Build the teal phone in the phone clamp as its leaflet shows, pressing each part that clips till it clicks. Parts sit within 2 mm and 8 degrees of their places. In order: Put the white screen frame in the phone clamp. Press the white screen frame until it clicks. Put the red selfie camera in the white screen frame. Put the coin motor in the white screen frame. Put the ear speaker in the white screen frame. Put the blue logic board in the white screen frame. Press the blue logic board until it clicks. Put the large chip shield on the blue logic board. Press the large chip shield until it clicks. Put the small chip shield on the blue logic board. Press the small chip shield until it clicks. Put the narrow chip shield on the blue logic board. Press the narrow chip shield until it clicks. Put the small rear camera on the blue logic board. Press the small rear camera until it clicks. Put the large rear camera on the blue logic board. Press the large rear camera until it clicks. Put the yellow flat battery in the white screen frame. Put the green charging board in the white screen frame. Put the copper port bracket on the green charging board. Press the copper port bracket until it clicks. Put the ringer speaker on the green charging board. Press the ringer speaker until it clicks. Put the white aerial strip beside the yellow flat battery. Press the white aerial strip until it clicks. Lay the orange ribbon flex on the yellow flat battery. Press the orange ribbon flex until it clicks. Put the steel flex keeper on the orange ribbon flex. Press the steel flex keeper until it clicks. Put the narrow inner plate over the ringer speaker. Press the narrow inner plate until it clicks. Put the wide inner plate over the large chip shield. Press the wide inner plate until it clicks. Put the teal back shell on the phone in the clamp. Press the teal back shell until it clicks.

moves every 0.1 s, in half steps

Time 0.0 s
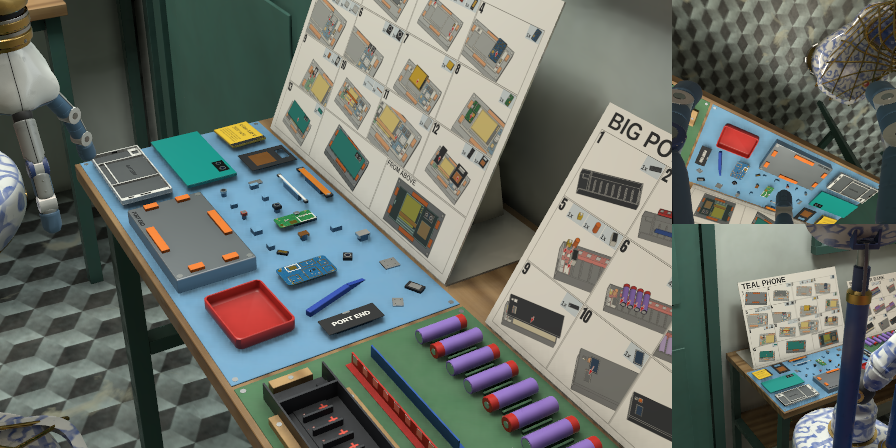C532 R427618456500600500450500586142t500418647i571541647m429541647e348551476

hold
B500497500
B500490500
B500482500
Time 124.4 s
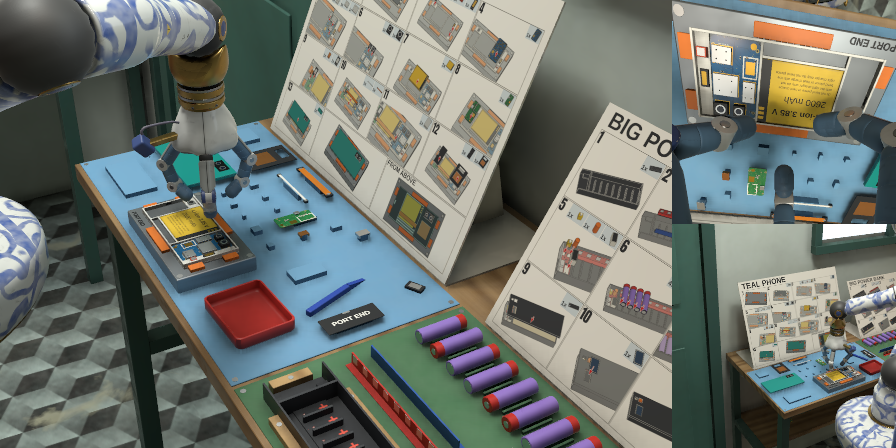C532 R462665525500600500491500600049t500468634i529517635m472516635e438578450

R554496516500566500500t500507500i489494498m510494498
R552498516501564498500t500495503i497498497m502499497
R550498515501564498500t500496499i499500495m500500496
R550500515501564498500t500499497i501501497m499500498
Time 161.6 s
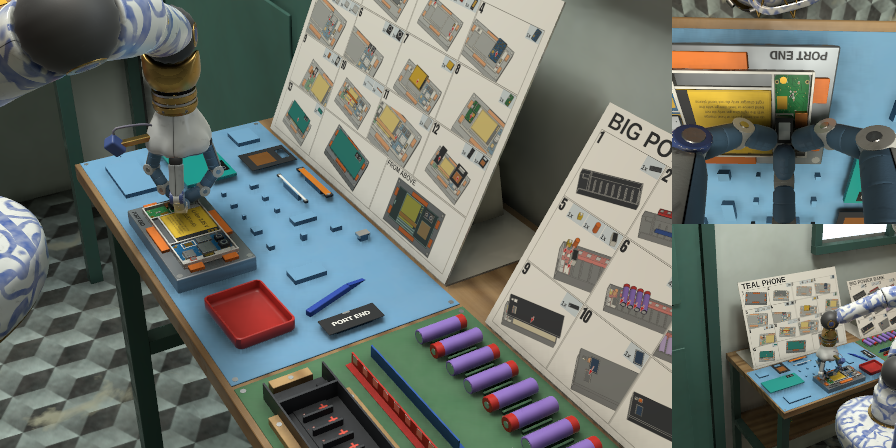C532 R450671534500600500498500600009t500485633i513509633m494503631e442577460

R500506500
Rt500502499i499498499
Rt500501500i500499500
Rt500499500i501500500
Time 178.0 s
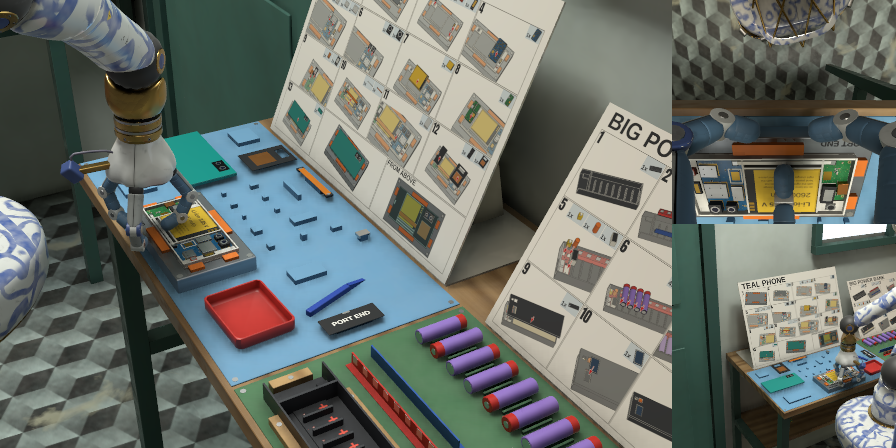C532 R439672515495600497500503600044t500470633i526515633m475515632e427564451

R503490503m499500501
R503486503
R502490501
hold
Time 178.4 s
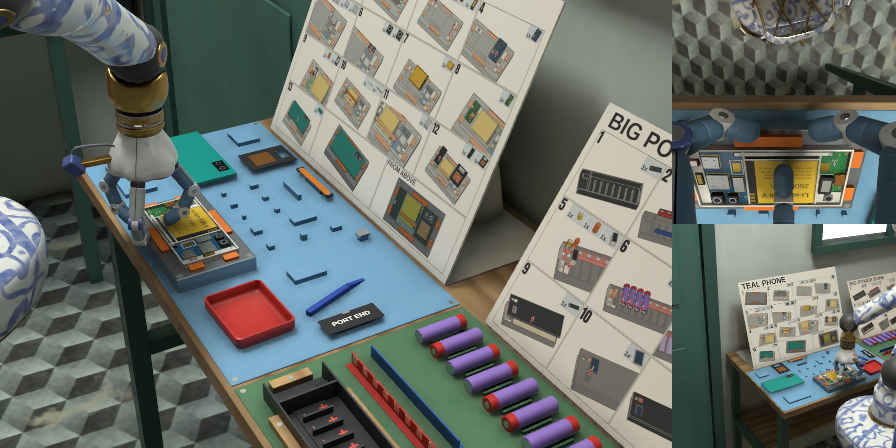C532 R440670516495600497500503600044t500470633i526515633m474515633e426563451

hold
R505500504501502496500t500504500i497498500m503498500
R511502506505502491500t500506500i495497500m505497500
R513502506505500491500m505497500
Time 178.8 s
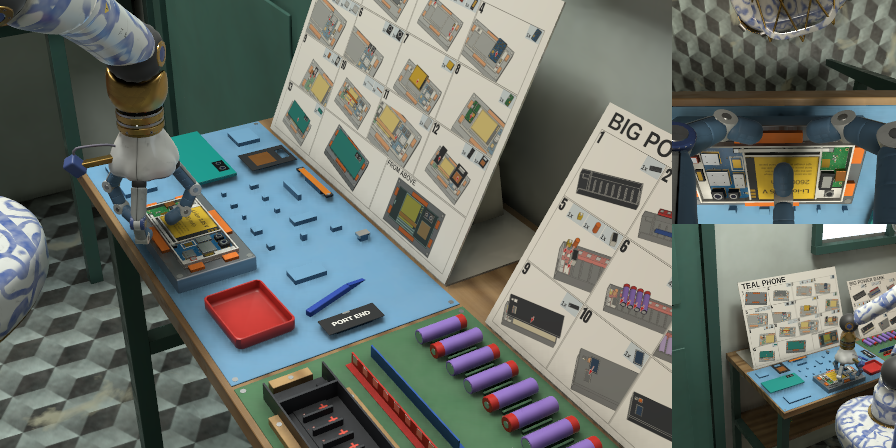C532 R440670516497600498501502600041t500472633i525514633m475514633e425563451

R511502506505500491500t500504500i495497500m505497500
R511502506505500491500t500503500i495497500m505497500
R509500503503500492500t500503500i495497500m505497500
R509500503503500492500t500503499i495497499m505497499
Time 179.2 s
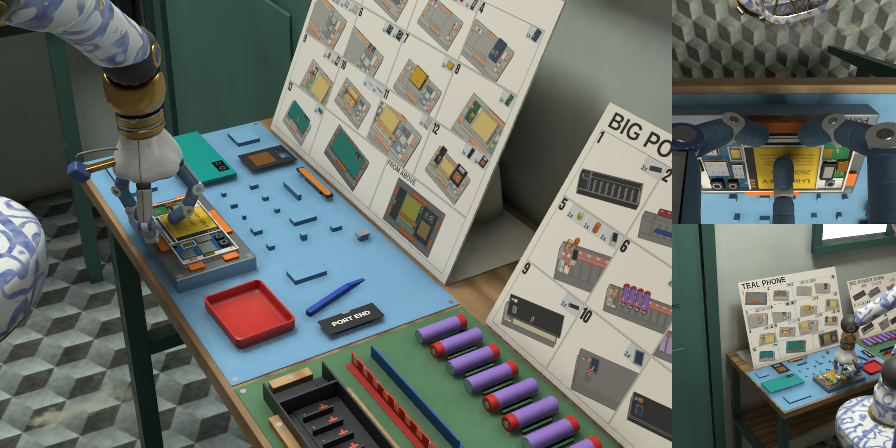C532 R443671518504600502501498600026t500478633i518510633m482510633e424561452

R509500505504500493500t500503499i495497499m505497499
R507500504504500495500t500503500i495497500m505498500
R506500502501500496500t500503501i496498500m505498500
R504502501501500496500t500504500i495498500m505498500
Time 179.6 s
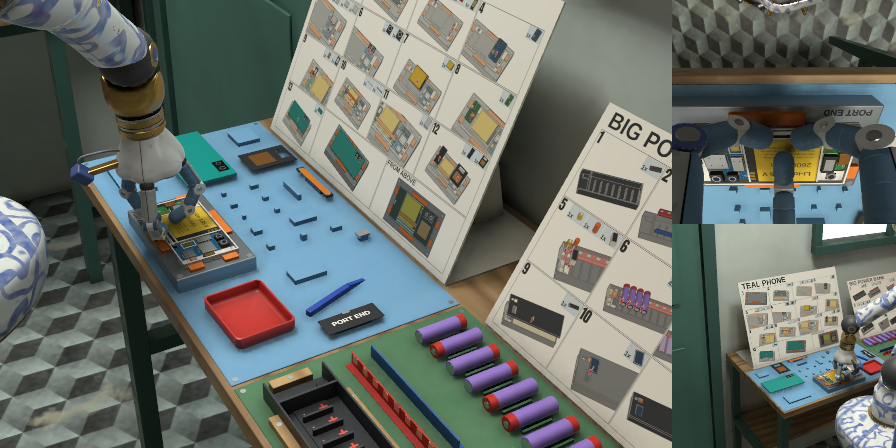C532 R445671519508600504500496600015t500482633i513507633m488507633e423561452

R502502501t500504500i496498500m504498500
R500508500t500505500
R500512500t500505500
R500514500t500500499i499499499m501499499
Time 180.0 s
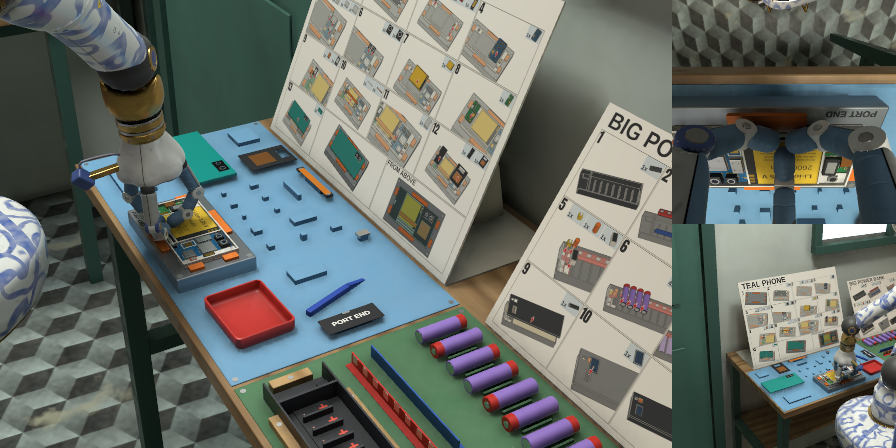C532 R445672519509599505500495600005t500488632i509505632m491505633e424561453

R502518501t500503498i494496496m506496495
R502516501t500506496i489493492m512493490
Rt500509496i486491489m515491486
Rt500509496i485492488m516492486
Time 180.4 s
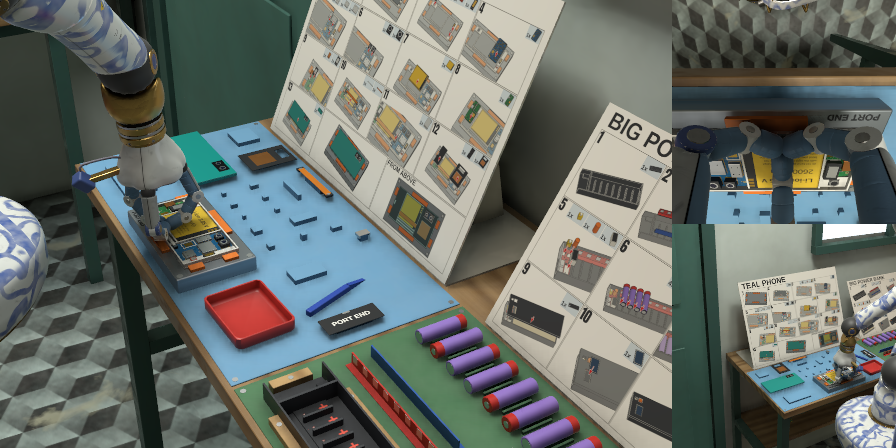C532 R445673519509599505500495600000t500491628i506503629m494502629e425561453

Ri486492489m515493488
Rt500508497i487493490m514494490
R502498501t500507497i488494491m513494490
R500486500t500506497m513494491
R499476502t500504498i493496494m508497494
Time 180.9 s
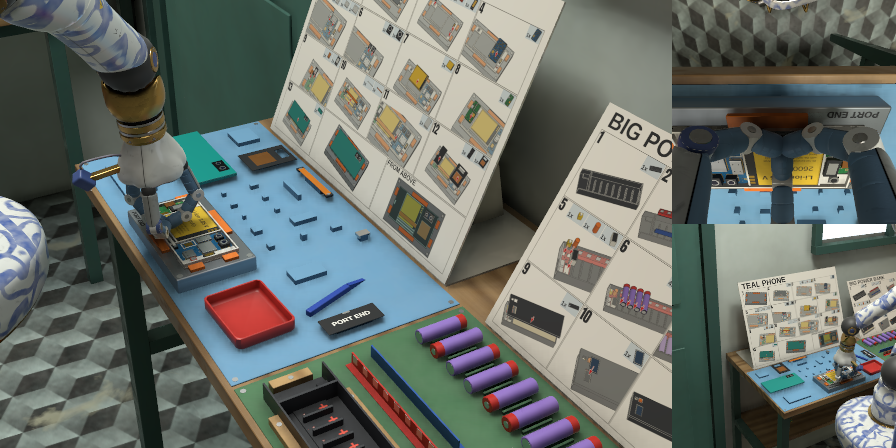C532 R445672519509599505500495600000t500491629i505502630m494502630e424561452

R505474504499502502500t500499501i500501499m501501499
R541478523494508511500t500494503i507505502m494505502
R569482539492512518500t500493503i508505502m493505502
R551490530493510514500
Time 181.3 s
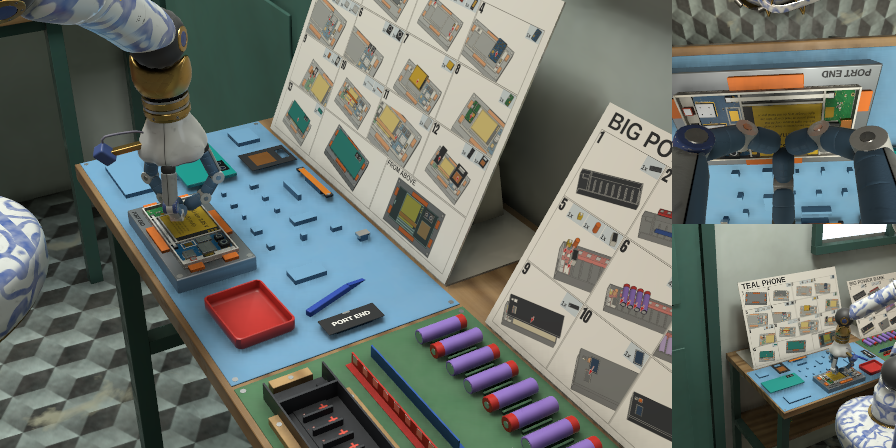C532 R453667523502600501506499600009t500487632i510506631m490506632e429564456

R516496508t500498501i503502501m497502501
hold
R500500500
R495500496t500497500i503501501m497502500
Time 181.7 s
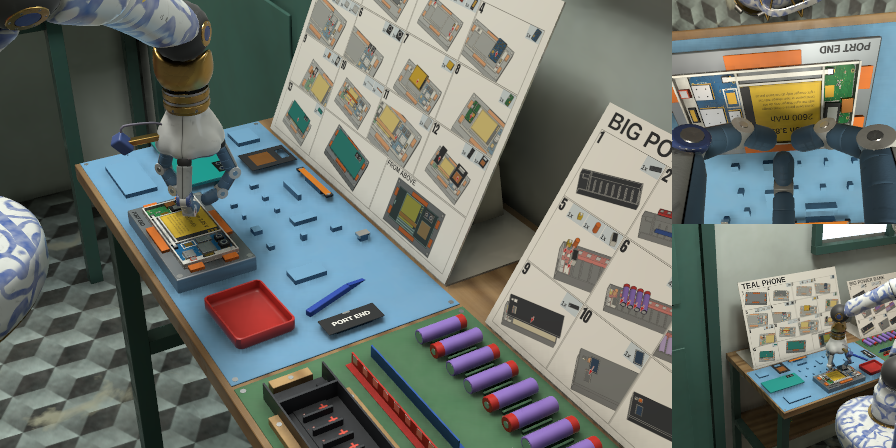C532 R455666524500600500508500600014t500484633i513508632m487507633e431565457

R475502468499496502500t500492500i507504501m493505500
R455504440499490504500t500487500i512507500m488507500e463496449
R448514429498490506500t500489500i510506500m490506500
R454522438498492506500
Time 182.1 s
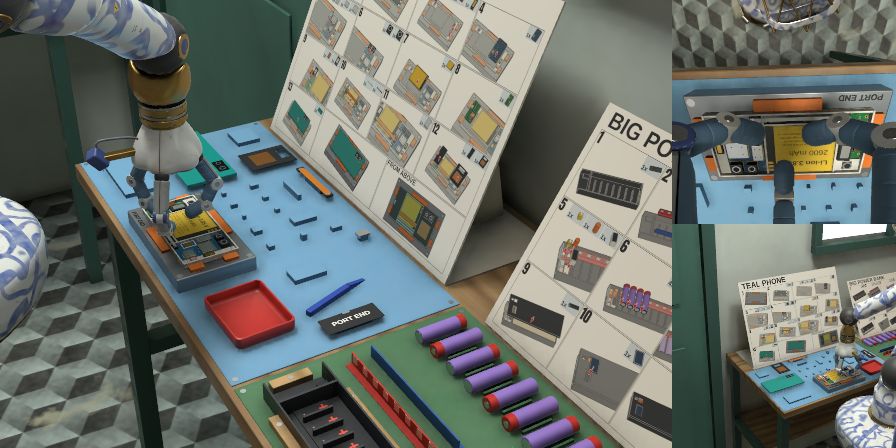C532 R447668514498600499503501600038t500472633i523513632m477513632e424564449

R473516463499494504500
R491504489
hold
hold
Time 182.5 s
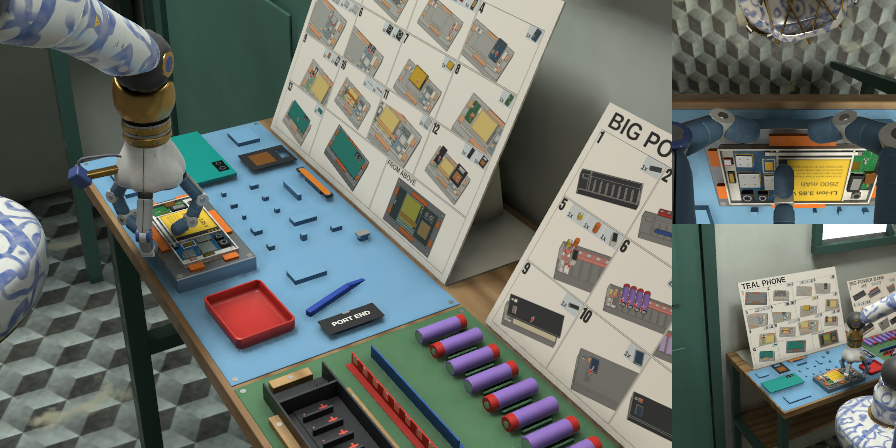C532 R443670509496600498500502600043t500470633i526515633m474515633e422564445

R500506500497500501500
R500512500497500503500
R502512501
R500506500
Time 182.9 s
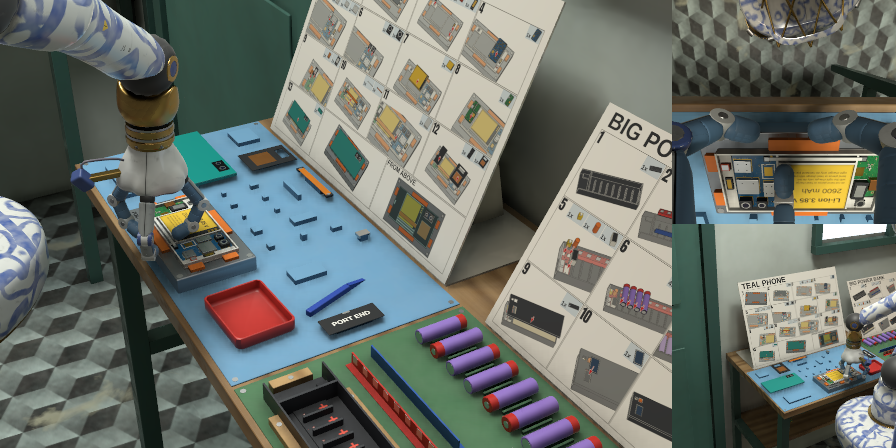C532 R444672509495600497500503600043t500470633i526515633m474515633e424565447

R498502499
R496502499
hold
R496500499
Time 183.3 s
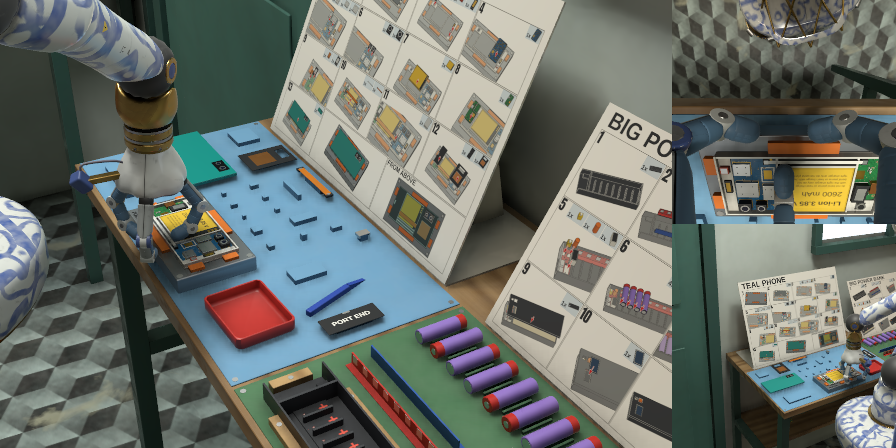C532 R443672509495600497500503600043t500470633i526515633m474515632e424565447

R497498497
hold
R500498500
R500498500
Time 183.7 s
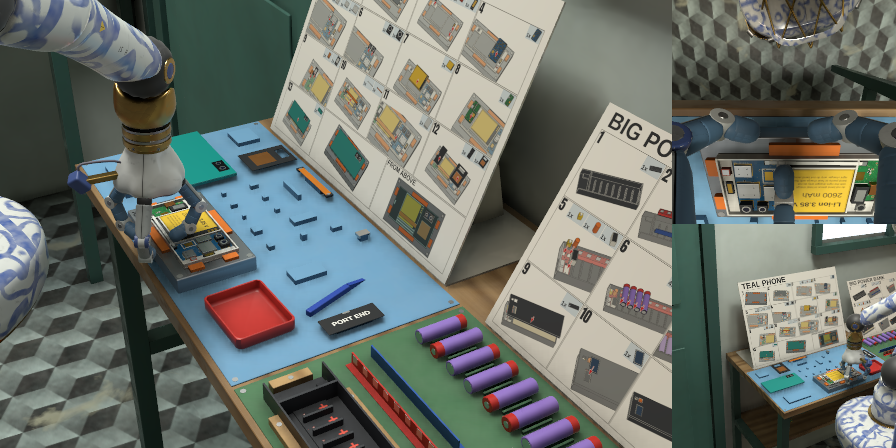C532 R443672508495600497500503600044t500470633i526515633m474515632e423564446

R498496499
hold
hold
hold
hold
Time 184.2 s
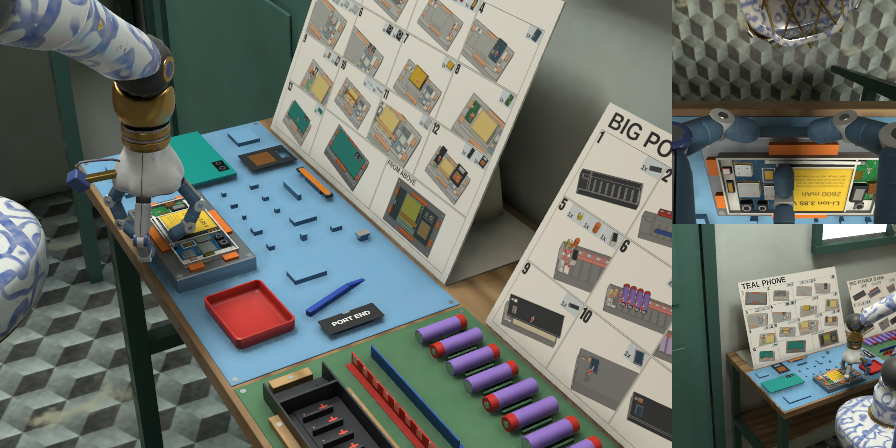C532 R442671508495600497500503600044t500470633i526515633m474515632e423564446

R502494501
R502488505502496501500
R506490519512472502500
R510494533522444503500
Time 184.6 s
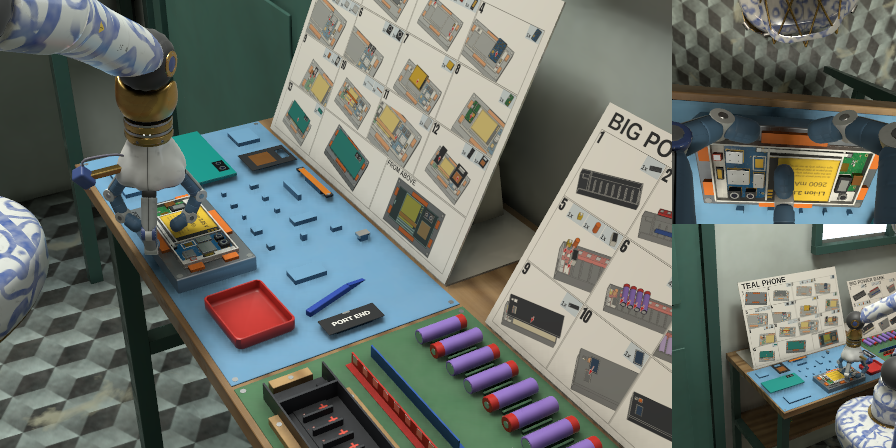C532 R443669511494600502485497599044t500470633i526515633m474515632e423566444

R509496535529434502500
R508498532528440499500
R504498520518462498500
R502500507
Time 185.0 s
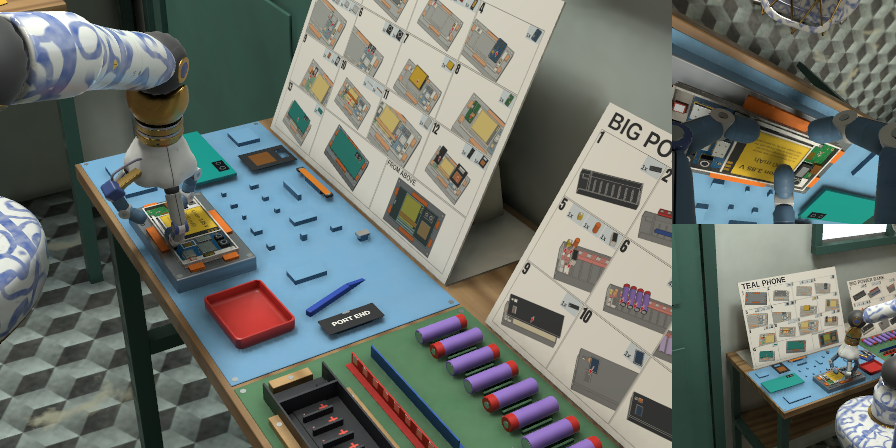C532 R445669517491598515451482585044t500470633i526515633m474515632e426577436

R500500500
hold
R500500500
R500504500502500501500
R500510500
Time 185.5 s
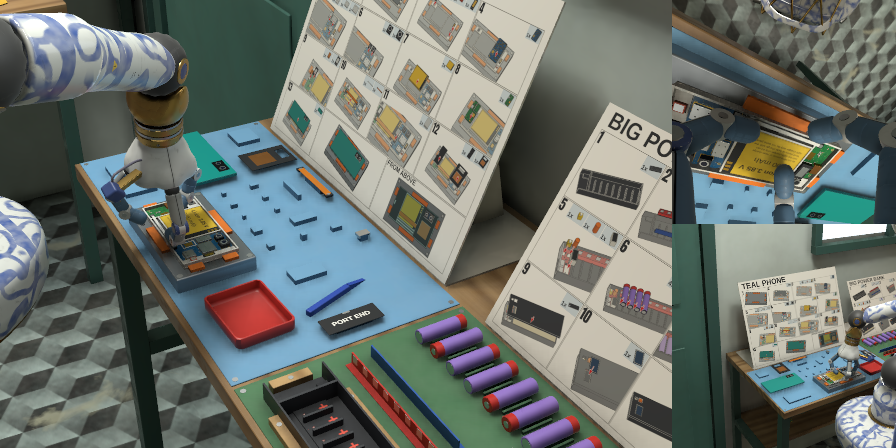C532 R445669517491598516451482585044t500470633i526515633m474515632e426578436

R500510500
R500506500
R502502501
R504502501
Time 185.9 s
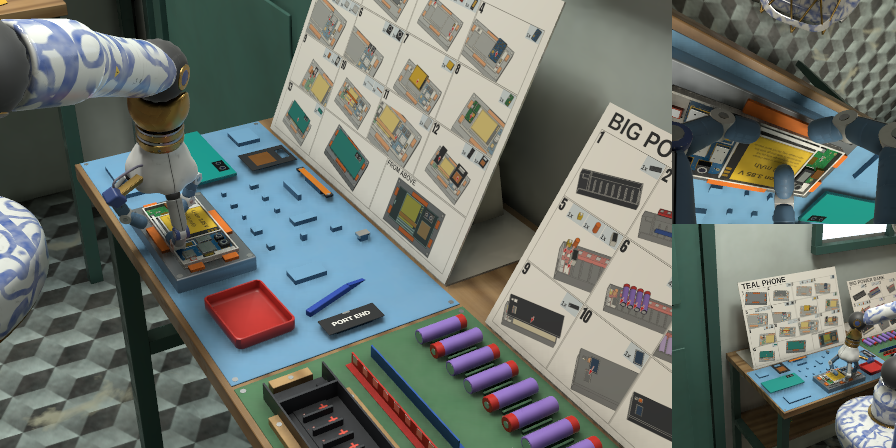C532 R445671517491598516451481585043t500470632i526515633m474515632e427578436

R505502504
R505500504
Rt500499501
hold
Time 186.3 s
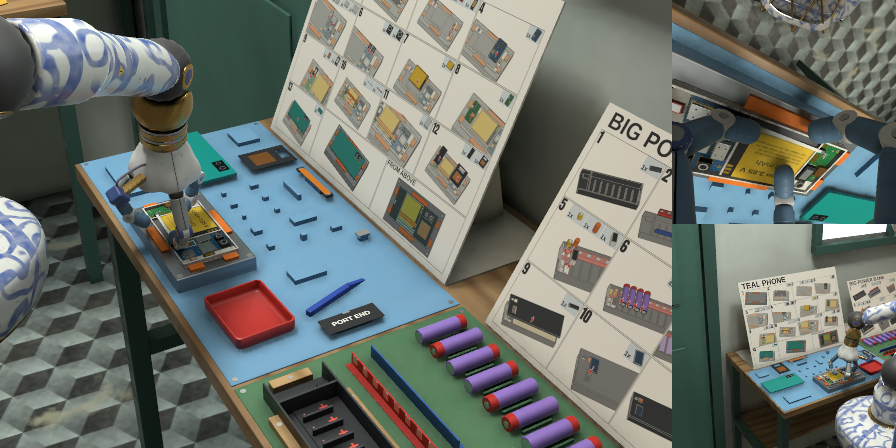C532 R446671518491598516451482585043t500471632i526515633m474515632e428578437

hold
R504502501t500499501
R508502503
R509500505
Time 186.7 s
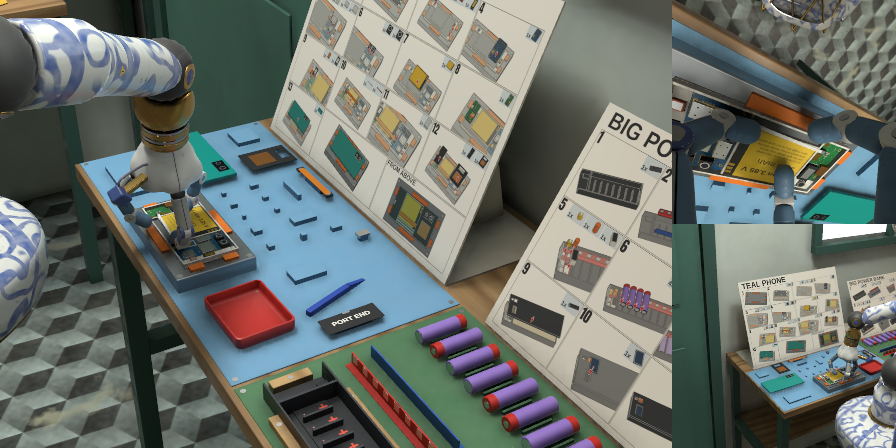C532 R447671518491598516451482585043t500471632i526515633m474515632e428578437

R507500504t500498501
R507502504
R507502504
hold
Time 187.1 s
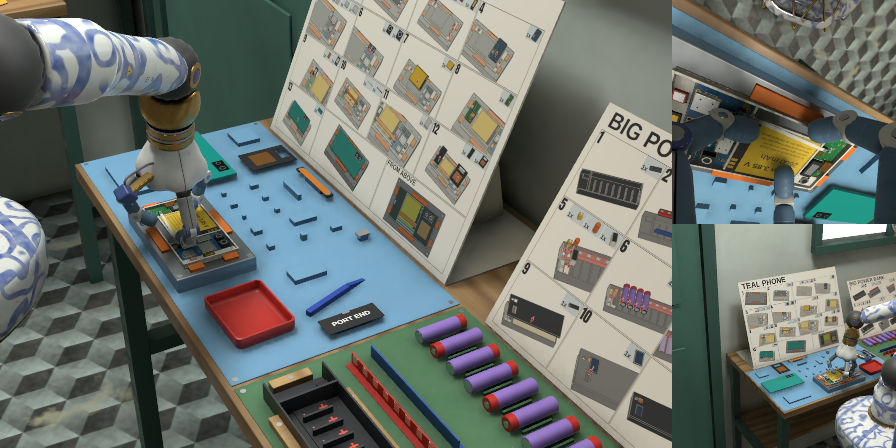C532 R448671519491598516451482585044t500470633i526515633m474515632e429579438

R502500501502500501500
R502496501e502508494
R502494501e501506496
R500496500t500501500
